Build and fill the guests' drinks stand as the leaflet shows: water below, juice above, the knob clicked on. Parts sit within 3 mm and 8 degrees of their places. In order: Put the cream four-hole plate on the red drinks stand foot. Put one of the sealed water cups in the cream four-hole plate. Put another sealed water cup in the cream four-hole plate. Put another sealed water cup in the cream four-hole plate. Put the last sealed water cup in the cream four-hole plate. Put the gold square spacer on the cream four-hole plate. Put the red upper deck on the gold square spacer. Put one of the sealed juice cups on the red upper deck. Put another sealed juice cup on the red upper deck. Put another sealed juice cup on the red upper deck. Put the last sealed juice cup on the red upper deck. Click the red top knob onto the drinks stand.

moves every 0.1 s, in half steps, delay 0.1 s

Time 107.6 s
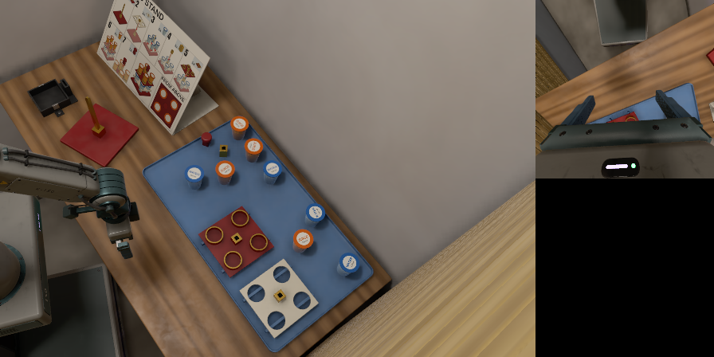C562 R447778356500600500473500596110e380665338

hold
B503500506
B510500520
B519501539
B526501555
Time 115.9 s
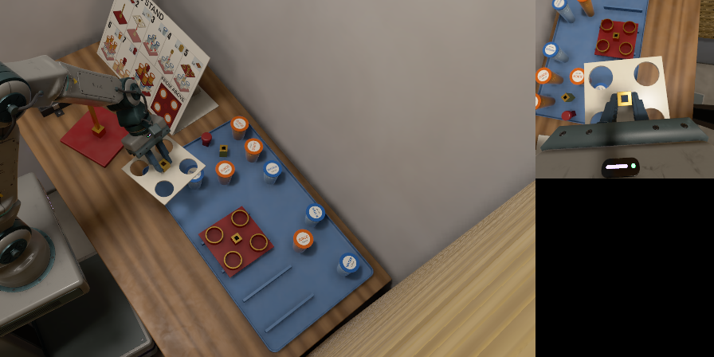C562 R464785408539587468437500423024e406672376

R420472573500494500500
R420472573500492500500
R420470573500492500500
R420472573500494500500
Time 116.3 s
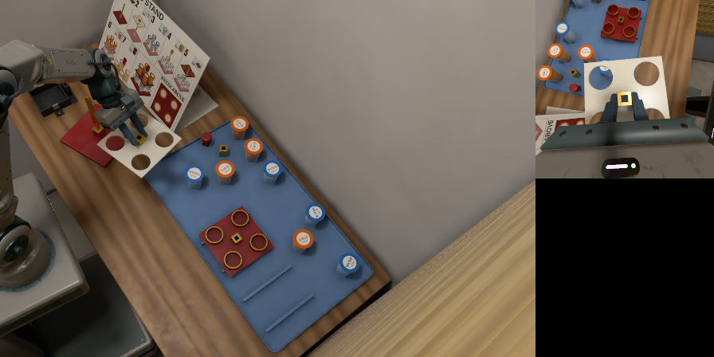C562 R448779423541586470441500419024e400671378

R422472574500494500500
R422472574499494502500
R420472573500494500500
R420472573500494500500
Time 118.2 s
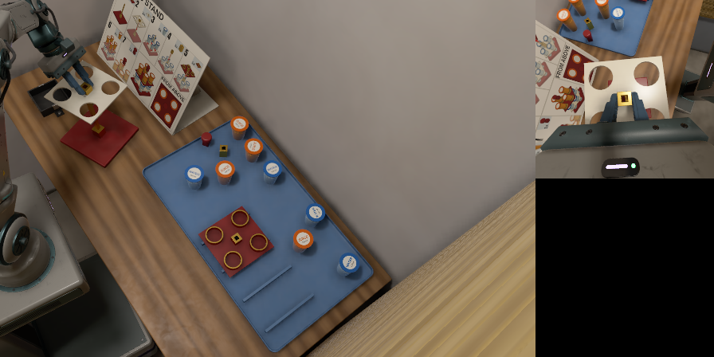C562 R410777458543587475449500414024e391680398

R499510497
R497510496
R500510496
R499510497
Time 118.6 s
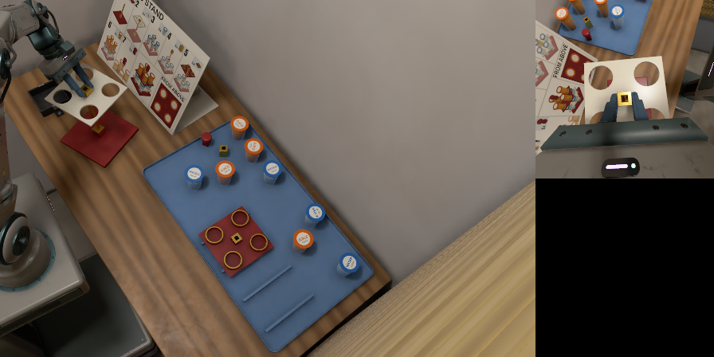C562 R410779458543587475449500414024e391680398

R500512500
R500512500
R500512500
R500500500
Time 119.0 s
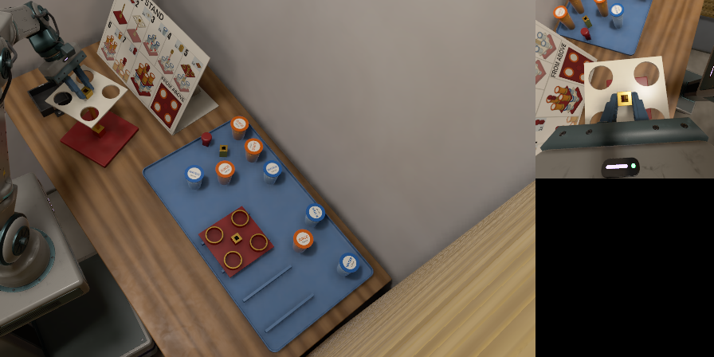C562 R410780458543587475449500414024e391681399

hold
hold
hold
hold
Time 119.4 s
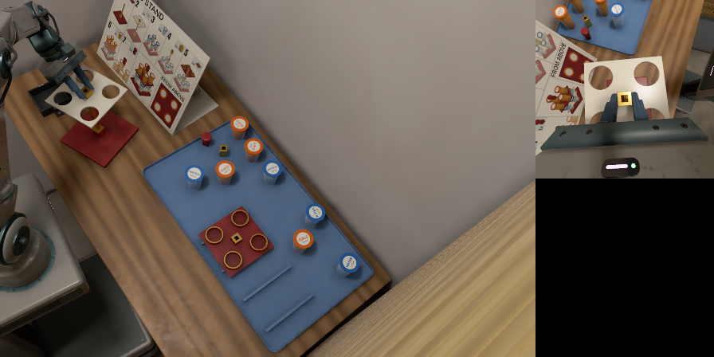C562 R410780458543587475449500414024e391681399

hold
R501494494
R501490489
R502494492
R502506496
R500514500
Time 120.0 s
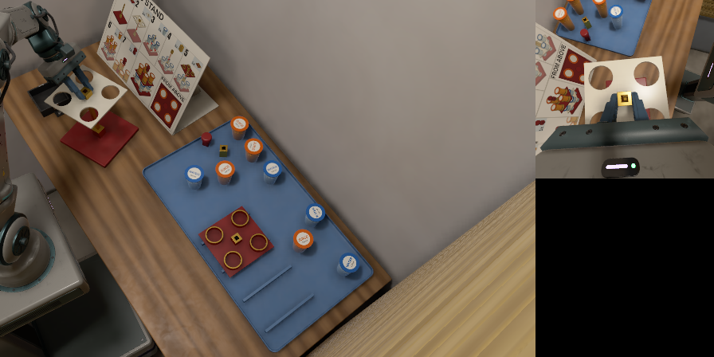C562 R410779456543587475449500414024e391680398

R500518500
R498528499
R500542500
R500558500
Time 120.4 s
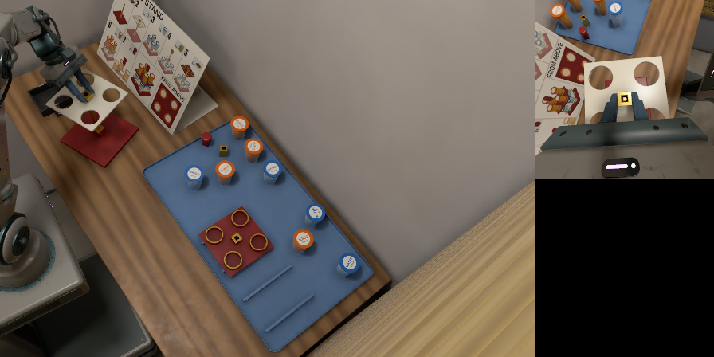C562 R410783456543587475449500414024e391681400

R500568500
R500572500500500500500
R500574500
R501574498
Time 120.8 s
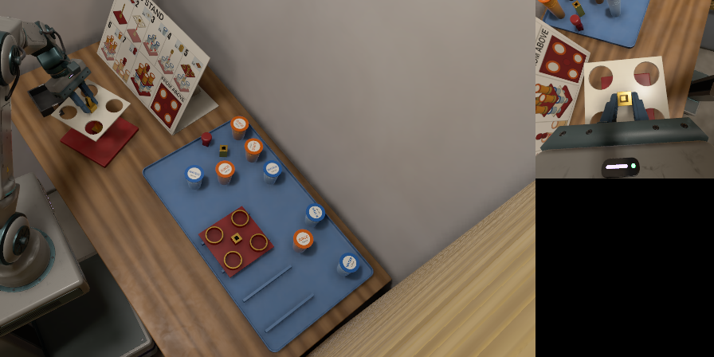C562 R410797456543587474449500414024e392686407

R501572498
R498568499
R500560500
R500544500
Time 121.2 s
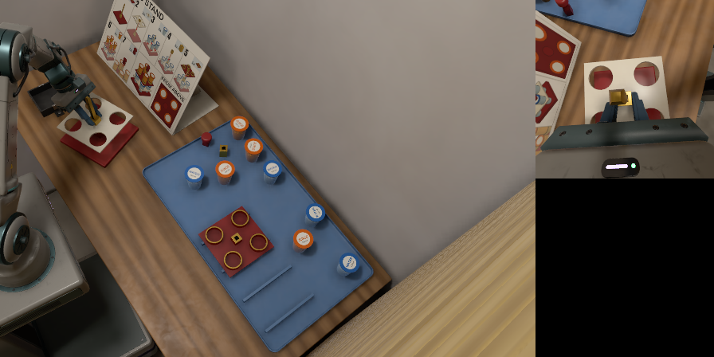C562 R410812456543587474449500414024e392694415

R500528500
hold
hold
R501504498499500502540
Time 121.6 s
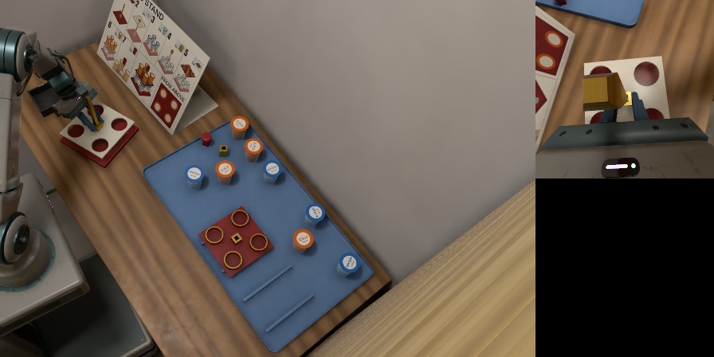C562 R410819456543587475449500414024e392698418

R501504498500500500540
R501502498500500500535
R497502496
hold
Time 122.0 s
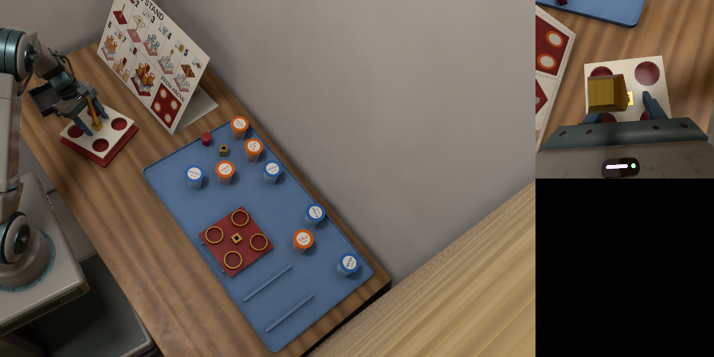C562 R411819456543587475449500414074e392698418

hold
R498498499
R492480502
R485456508
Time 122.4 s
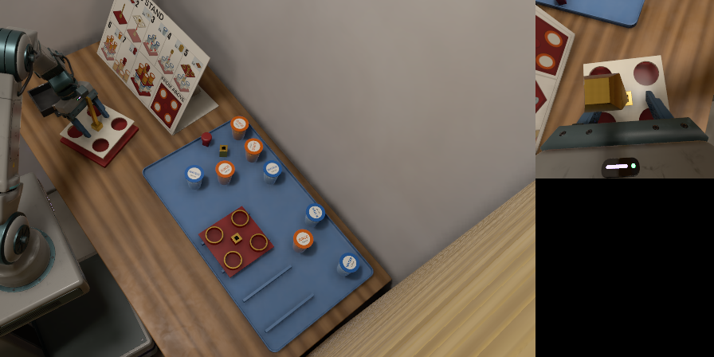C562 R410819456543587474449500414075e392698418

R476428514
R476410514
R503410499503504506500
R540424481505506512500
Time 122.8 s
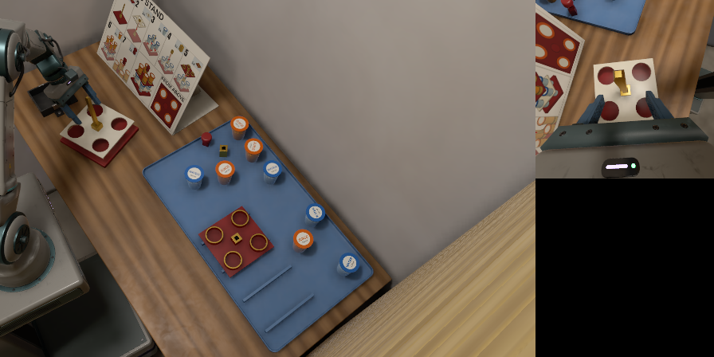C562 R406803459543587475449500414075e390692413

R574458465509508514500
R590492455509508514500
R597512450508508515500
R600516449509508516500
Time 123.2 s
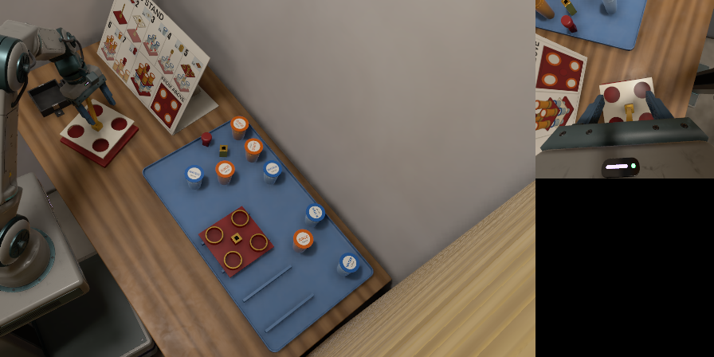C562 R421796451532592478444500417075e398683400

R598516448510508515500
R597516450511508513500
R597514450511508513500
R600514449510508515500
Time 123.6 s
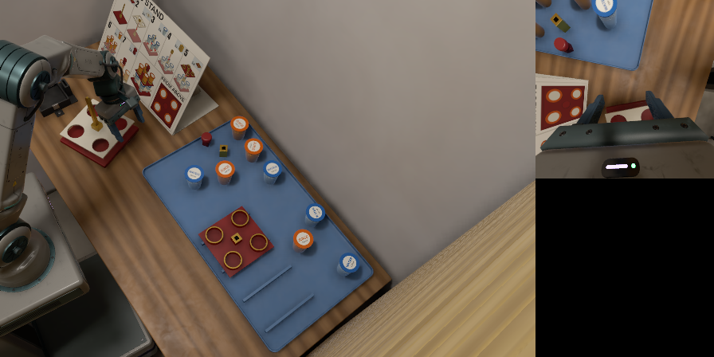C562 R442800440521596484440500420075e409680392

R600514449510508515500
R599514451511508513500
R598514453511506513500
R596514452511506513500
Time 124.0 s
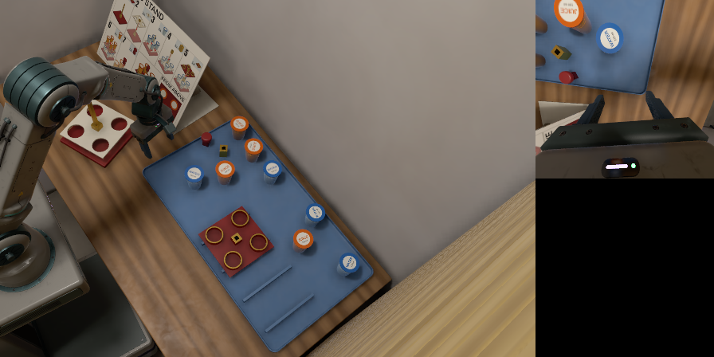C562 R462803430511599491435500424075e422681384

R593514455509508512500
R584512459510508510500
R565510467508506507500
R545506476506504506500
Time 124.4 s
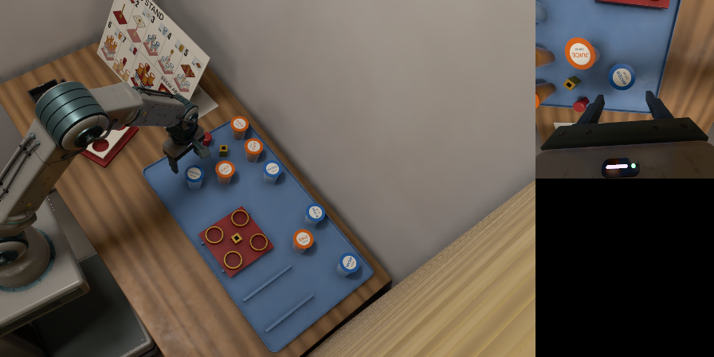C562 R481806420502600498431500427075e435685375

R522502489
hold
hold
R500500500
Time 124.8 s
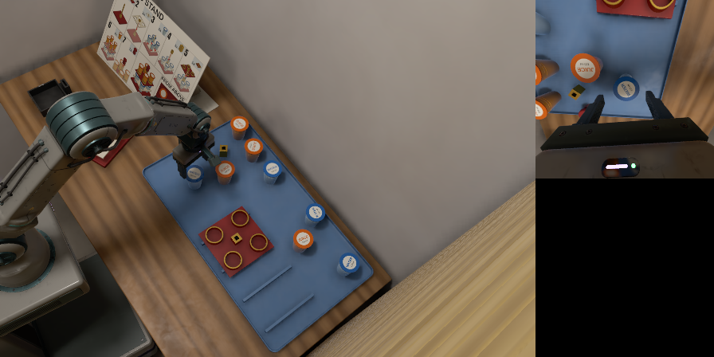C562 R485806418500600500431500428075e440687372

hold
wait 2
R499516497
R500532496
R500544496
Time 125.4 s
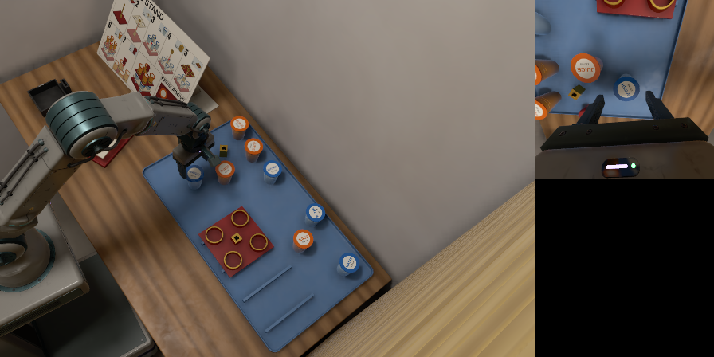C562 R485807418500600500431500428075e440688372

R499544497
R498536499
R498526499
R500514500
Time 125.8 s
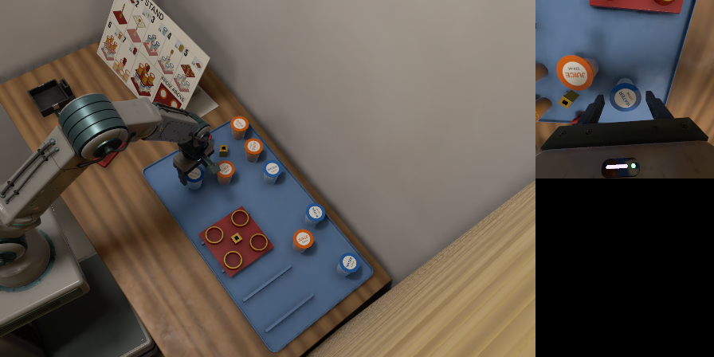C562 R485816417500600500431500428075e444692375

hold
hold
hold
R500500500500498500460
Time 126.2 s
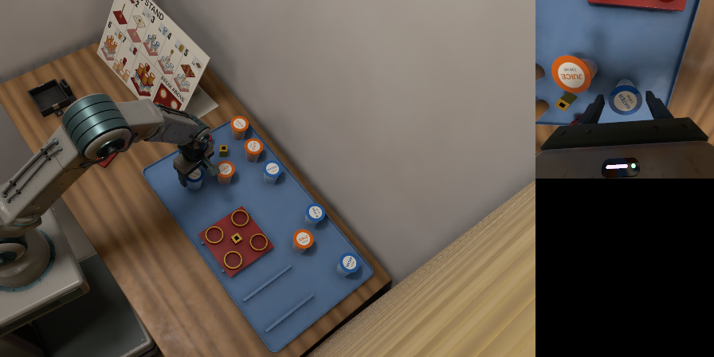C562 R485818417500600500431500428075e445693375

R500500500500498500460
R501500498500500500460
R500500500500500500490
R500488500500500500490
R498468499500500500490
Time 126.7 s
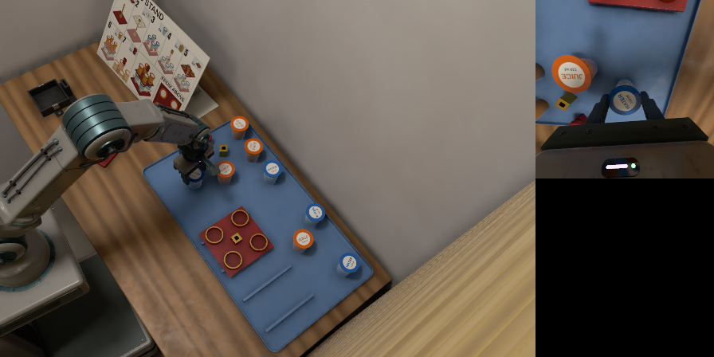C562 R485818417500600500431500428056e445693375

R485448503500504500500
R459438512500510500500
R433446523500514500500
R411466530500520500500
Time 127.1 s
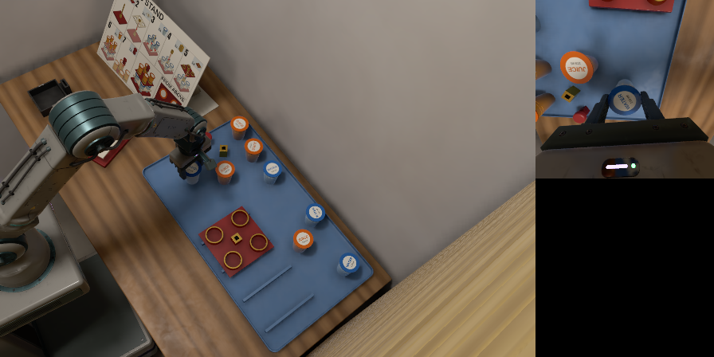C562 R481809418500600500429500430056e439687373

R401480533500522500500
R396486533499522502500
R396484533499522502500
R398484534500524500500
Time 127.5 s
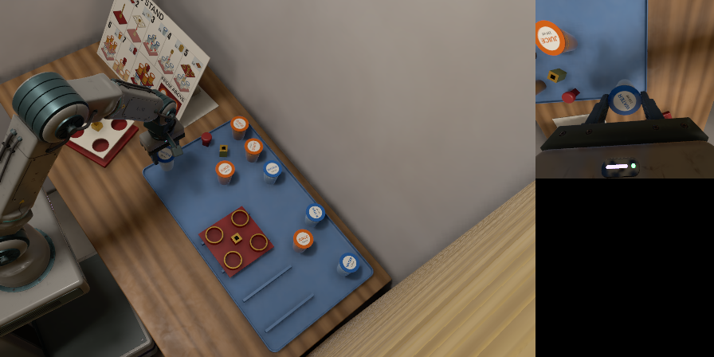C562 R461803425500600500419500441056e426680376

R398484534500524500500
R396486533500522500500
R396486533499522502500
R396484533501524503500
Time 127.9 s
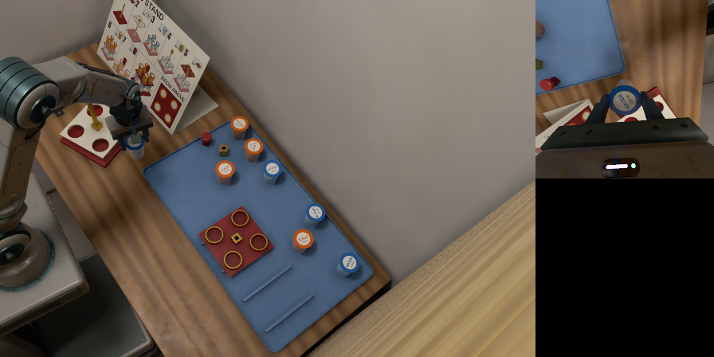C562 R440800432501600500410500456056e414676380

R402486531502522501500
R410492529500520500500
R430504521500516500500
R458520514
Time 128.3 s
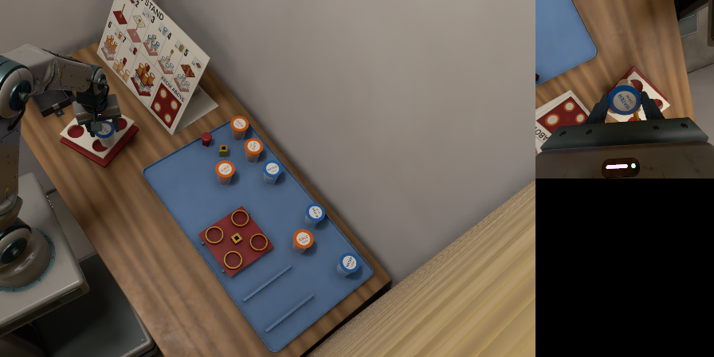C562 R419798439500600500404500471056e404674382

R484524505
R497514501499502502500
hold
R500500500500500500500
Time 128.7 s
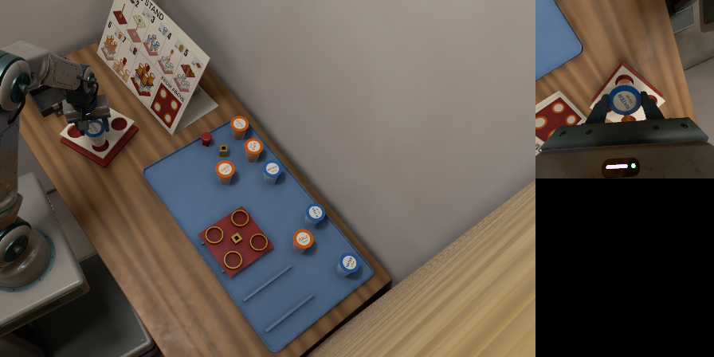C562 R414801441500600500403500475056e403675386

R500500500
hold
hold
hold
R500518500
